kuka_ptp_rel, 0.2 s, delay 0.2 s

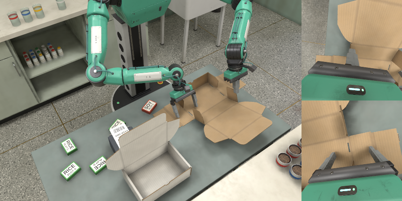R joints 53 31 -73 97 33 -76 63, 650 -118 18, 48 1 -88, 2 -100 0, 109. L joints 80 24 -93 76 68 -70 56, 740 116 94, 31 -1 -95, 0 -100 1, 0. Torso joints 678. Base. Camera 1301 -702 1048, -58 34 -74, 54 84 -5

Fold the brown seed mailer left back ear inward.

R: PTP_REL {A1 0.02, A2 -0.03, A3 0.01, A4 -0.10, A5 0.05, A6 0.04, A7 -0.06}
R: GRIP(109.6)
L: PTP_REL {A1 0.06, A2 1.38, A3 0.12, A4 3.60, A5 -0.67, A6 -1.04, A7 2.69}
